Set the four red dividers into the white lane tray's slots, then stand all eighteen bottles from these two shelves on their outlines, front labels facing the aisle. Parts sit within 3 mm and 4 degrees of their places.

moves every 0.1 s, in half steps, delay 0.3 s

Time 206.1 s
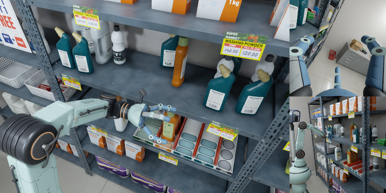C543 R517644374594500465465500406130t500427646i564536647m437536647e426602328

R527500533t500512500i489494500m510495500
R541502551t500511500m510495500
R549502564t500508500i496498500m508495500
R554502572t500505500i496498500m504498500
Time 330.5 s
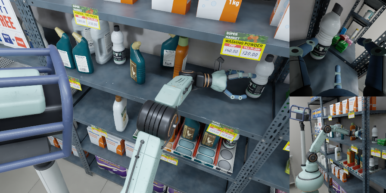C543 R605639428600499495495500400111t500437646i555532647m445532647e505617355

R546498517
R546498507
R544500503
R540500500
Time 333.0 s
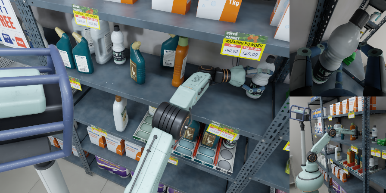C543 R626638435600499498498500400077t500462648i541530647m460530647e517629364

R496472504496500498500
R496470504496500498500
R498480502
hold
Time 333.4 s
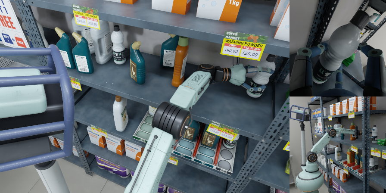C543 R626635436600499498498499400077t500463648i540532647m459531647e517629364

hold
hold
hold
hold
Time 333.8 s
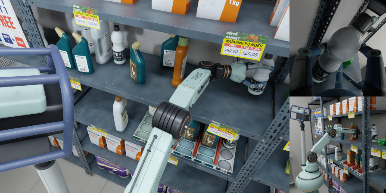C543 R626632436600498498498497400072t500465647i536532647m462530647e517629364

R500502500498498502500
R500508500493496505500
R502512500493494507500
R502512502495494508500
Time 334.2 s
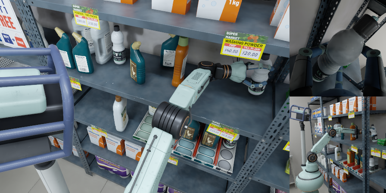C543 R626632436600498498498497400069t500466647i535531647m463529647e517629364

R500512500
R500514500498498502500
hold
hold
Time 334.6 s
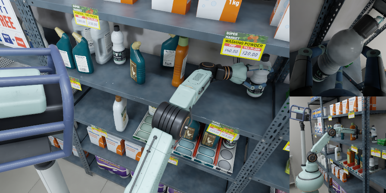C543 R626636437600503502502493400069t500466647i535531647m463530647e517628363

R500506500
hold
hold
Rt500478500i516509500m484509500
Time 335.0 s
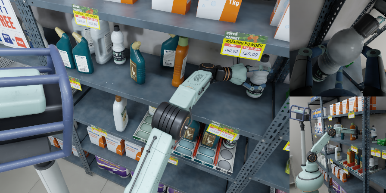C543 R626636437600503503503492400069t500466647i536530647m463529647e517627363

Rt500473500i519511499m481511499
Rt500470499i520512498m480512498
R500502500t500481498i516507498m483508498
Rt500499499i510500500m490501500
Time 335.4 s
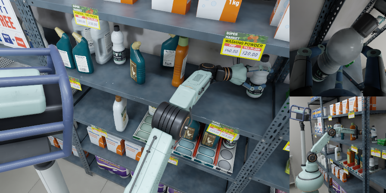C543 R626637437600503503503492400080t500459647i541532648m459531648e517627363

Rt500508500i508497501m493498501
Ri506498501m494498501
Rt500506500i506500500m495500500
Ri504500500m496500500
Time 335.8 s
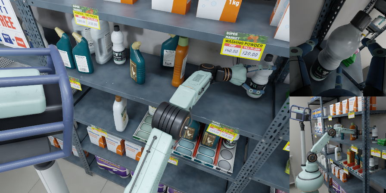C543 R626637437600503503503492400124t500438646i561541646m438541646e517627363

Rt500503500
hold
hold
hold
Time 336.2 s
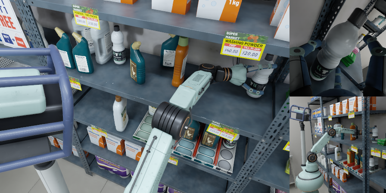C543 R626637437600503503503492400125t500446646i568540647m433540647e517627363

Rt500501500
hold
hold
hold
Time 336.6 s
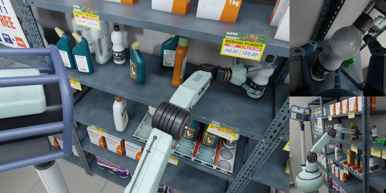C543 R626637437600503503503492400124t500447646i568539647m432539647e517627363

hold
hold
hold
hold
